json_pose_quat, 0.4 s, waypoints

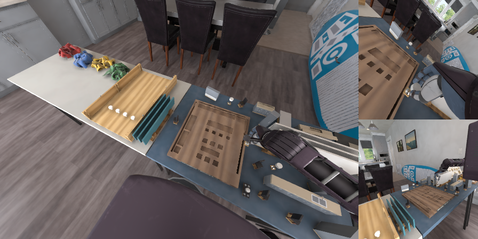R 437 -155 148, 0 0 -100, 100 0 0, 16, tips 13 25 104, 20 53 105, 4 56 105, -8 35 47, -18 35 43. Base. Head 27 57. Camera 113 29 629, 48 25 -84, 45 -89 0
{"arm": {"position": [0.437, -0.155, 0.148], "rotation": [0.003, -0.708, -0.706, 0.000], "gripper": 0.016, "thumb": [0.013, 0.025, 0.104], "index": [0.020, 0.053, 0.105], "middle": [0.004, 0.056, 0.105], "ring": [-0.008, 0.035, 0.047], "little": [-0.018, 0.035, 0.043]}, "base": [0.000, 0.000, 0.000], "head": [0.467, 0.998]}

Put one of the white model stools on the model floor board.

{"arm": {"position": [0.466, -0.090, 0.108], "rotation": [0.002, -0.713, -0.702, -0.002], "gripper": 0.002, "thumb": [0.013, 0.039, 0.100], "index": [0.019, 0.049, 0.103], "middle": [0.004, 0.047, 0.102], "ring": [-0.008, 0.034, 0.048]}}
